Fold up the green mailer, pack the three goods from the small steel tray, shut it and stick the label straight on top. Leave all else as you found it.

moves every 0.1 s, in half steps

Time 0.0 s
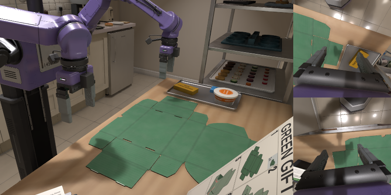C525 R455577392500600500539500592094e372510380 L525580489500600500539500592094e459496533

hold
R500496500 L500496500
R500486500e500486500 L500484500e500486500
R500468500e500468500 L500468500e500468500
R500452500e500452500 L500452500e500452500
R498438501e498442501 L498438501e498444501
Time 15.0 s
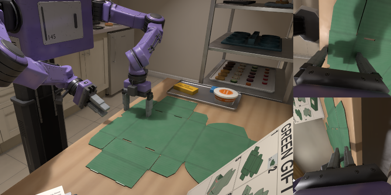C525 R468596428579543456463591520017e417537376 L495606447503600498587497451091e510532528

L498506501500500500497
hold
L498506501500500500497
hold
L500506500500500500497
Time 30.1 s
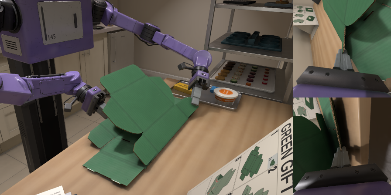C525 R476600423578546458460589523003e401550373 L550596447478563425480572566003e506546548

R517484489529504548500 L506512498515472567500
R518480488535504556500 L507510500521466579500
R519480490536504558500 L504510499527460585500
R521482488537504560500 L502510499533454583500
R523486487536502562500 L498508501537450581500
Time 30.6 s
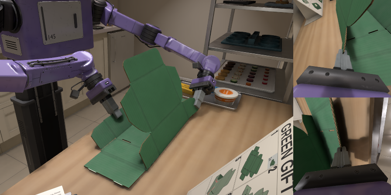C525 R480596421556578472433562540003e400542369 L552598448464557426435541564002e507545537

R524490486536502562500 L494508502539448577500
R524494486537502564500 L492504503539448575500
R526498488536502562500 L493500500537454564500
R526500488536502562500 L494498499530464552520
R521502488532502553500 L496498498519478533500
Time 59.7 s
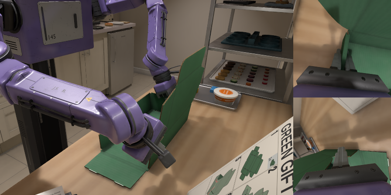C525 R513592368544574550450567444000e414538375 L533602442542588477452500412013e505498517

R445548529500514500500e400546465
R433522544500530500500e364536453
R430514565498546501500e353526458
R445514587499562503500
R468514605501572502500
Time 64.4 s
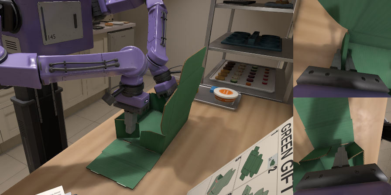C525 R492595400499600501412499548000e412539374 L533602442542588477453500412013e505498517

R496504577
R485504558
R480498539
R490474521
R499446503
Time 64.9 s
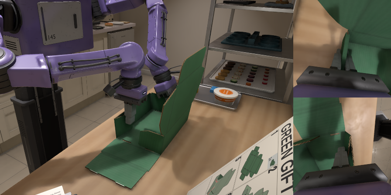C525 R490595412500600500412500548000e414541376 L533602442542588477452500412013e505498518

R515422476
R523416451500500500521
R528438426
R530466411500500500540
R527488413501500502540
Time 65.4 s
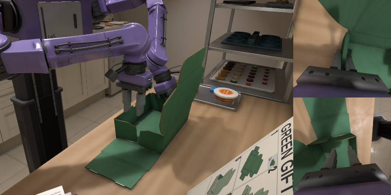C525 R493581402500600500412500548046e415533374 L533602442542588477452500412013e505498518

R522498428500500500526
R515500454
R508500476
hold
hold
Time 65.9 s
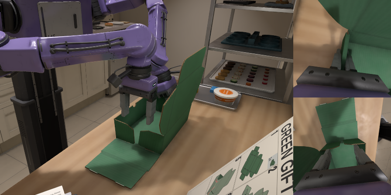C525 R496581393500600500412500548072e415531373 L533602442542588477452500412013e505498518

hold
hold
R502514499 L503508498498500497507
R502528499
R502538499
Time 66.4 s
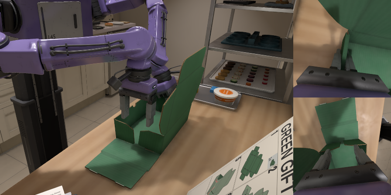C525 R496583393500600500412500548072e415532373 L533602442542588477452500412013e505498518

R502540499 L503508498499500496507
R502536499 L502504499
R502530499 L502500499
R502522499
R500516500500500500497
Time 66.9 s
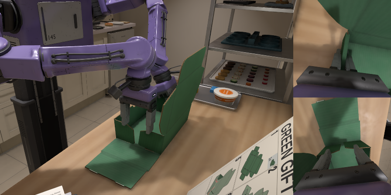C525 R496588393501600500412500548072e414535374 L533602442542588477452500412013e505498518

R500520500
R500520500499500503497 L502500496498500497500
R500522500 L502500496
R500520500500500500497
R500520500500500500500
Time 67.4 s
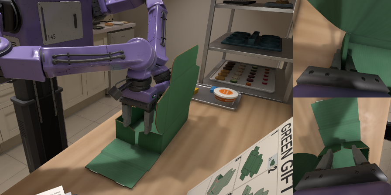C525 R496589393500600500412500548060e415535374 L533602442542588477452500412013e505498518

hold
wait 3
R499516498501500502497 L502506496
L502510496
L504518495
L504526495497500495500
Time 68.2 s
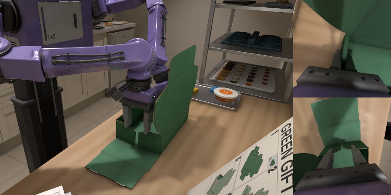C525 R496589393500600500412500548056e415535374 L533601442542588477452500412013e505498517

hold
L505526497497500495507
L503518498499502496507
L503508498
hold
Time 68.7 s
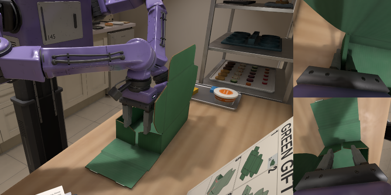C525 R496589393500600500412500548056e415535374 L533602442543587477453500412014e505499517

R502514499500500500503
R499514498500500500503
R499516498
L504506495
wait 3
L504510495
L504514495
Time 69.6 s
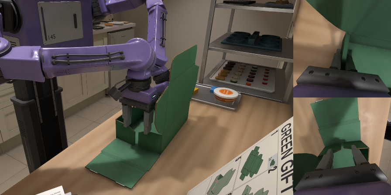C525 R496589393501600500412500548058e414535374 L533602442543587477453500412014e505499517

L504522495
L504528495
L505534497
L505536497
L505536497
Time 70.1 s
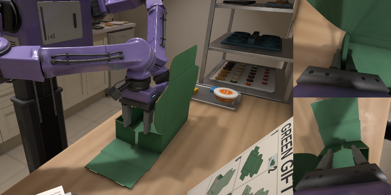C525 R496589393501600500412501548058e415535374 L533602442542588477452500412014e506499517

R502516499 L505536497497500495500
hold
hold
hold
hold
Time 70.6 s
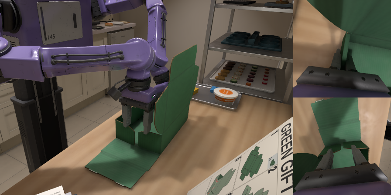C525 R496589393501600500412501548058e415535374 L533602442541588477452499412014e506499517

R502488499 L505526497497500492490
R496464501497498499500 L505518497
R466452510488498489500 L506512498
R429454520475500476473e418494456 L505504497
R394476529463500465500 L506504498493500493500
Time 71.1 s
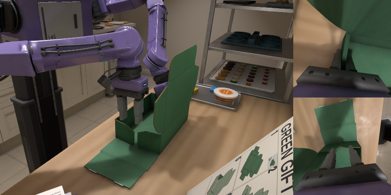C525 R489582395508599492413511547032e409533370 L533602442541588477452500412013e506499517

R378498525453500461465 L508502497489500495500
R381528497439498466500 L508504497487498499500
R398554464425496473495 L508506497487498502500
R415576436413496481500 L509506499485498503500
R432584425410498487500 L506506498485498503500
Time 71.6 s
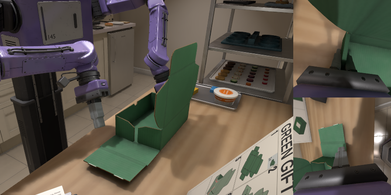C525 R467590390529580448418549530000e390533364 L533602442539587471452493413013e507499521

R454582434422500491500
R477574450440500496500 L506506498
R492552469462500501500
R499530484
hold
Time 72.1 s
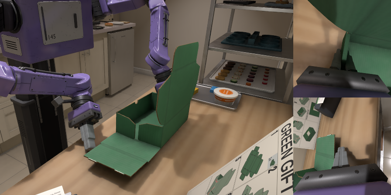C525 R463602382530558424419558512000e396536366 L533602442538587469452490413013e508500523

hold
hold
R502502499500500500500
R516502485500496500500
R541504461496484501500
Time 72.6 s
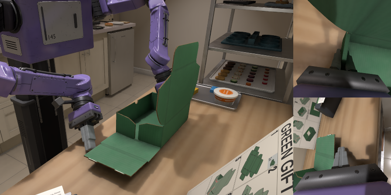C525 R464602381531558424419558511000e396536366 L533602442538587469452490413013e508500523

R551492450494466506500e450498485
R541470461495440515500
R524448486495422522500 L505506497500500493500
R517436508492410524500 L502506496505504489500
R517434522489406527500 L501506497511506488500
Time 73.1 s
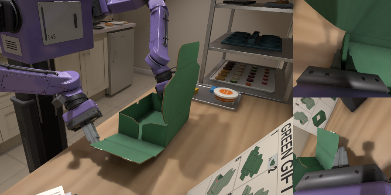C525 R471595377554560441417547471000e381532362 L534602442539587471455491411013e507500522

R523436531484406527500 L499506496513506487500
R529438536480406528500 L499508496515506486500
R534442540477406527500 L499510496516506485500
R542444549477414527500 L501510497515506486500
R550448558475428528500
